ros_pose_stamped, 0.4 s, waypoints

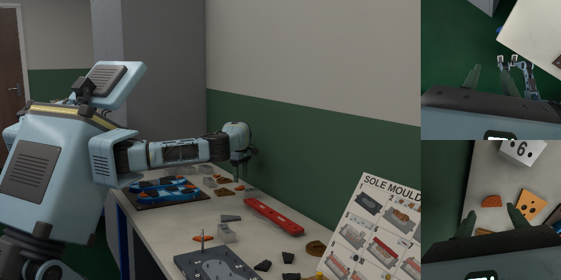R 595 -437 44, -1 -1 -100, -100 1 1, 68. L 362 250 124, 0 0 -100, -28 -96 0, 44. Base. Camera -918 -1251 584, 82 53 -21, 54 -84 -1
right_pose: {position: {x: 0.5953, y: -0.4366, z: 0.0440}, orientation: {x: 0.702, y: -0.712, z: 0.002, w: 0.006}}
right_gripper: {position: 0.0681}
left_pose: {position: {x: 0.3620, y: 0.2503, z: 0.1243}, orientation: {x: 0.990, y: -0.142, z: 0.002, w: 0.002}}
left_gripper: {position: 0.0437}
base: {forward: 0.0000, left: 0.0000, turn_left: 0.000}

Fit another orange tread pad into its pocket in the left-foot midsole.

right_pose: {position: {x: 0.5950, y: -0.4383, z: 0.0119}, orientation: {x: 0.709, y: -0.705, z: 0.002, w: 0.006}}
left_pose: {position: {x: 0.3620, y: 0.2501, z: 0.1242}, orientation: {x: 0.990, y: -0.142, z: 0.002, w: 0.002}}
